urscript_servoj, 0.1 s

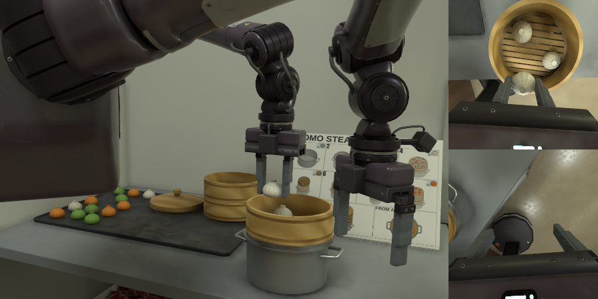R joints 113 39 -116 106 -75 14 154, 473 -178 182, 0 0 -100, 0 -100 0, 110. L joints 116 23 -114 104 -72 20 28, 455 71 201, -1 0 -100, 62 -78 -1, 41. Torso joints 764. Base. Camera 61 -628 400, 37 92 -15, 93 -38 1
servoj([1.9789, 0.6820, -2.0265, 1.8427, -1.3030, 0.2488, 2.6934]) # right
rq_move(0) # right
servoj([2.0208, 0.3995, -1.9833, 1.8198, -1.2485, 0.3478, 0.4919]) # left
rq_move(160) # left
set_torso([0.764])
set_base([0.000, 0.000, 0.0000])

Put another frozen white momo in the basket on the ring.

servoj([1.9795, 0.6817, -2.0256, 1.8438, -1.3034, 0.2495, 2.6948]) # right
servoj([1.9552, 0.3442, -1.9962, 1.7676, -1.2106, 0.2971, 0.4965]) # left
rq_move(183) # left
set_base([0.000, 0.000, -0.0001])
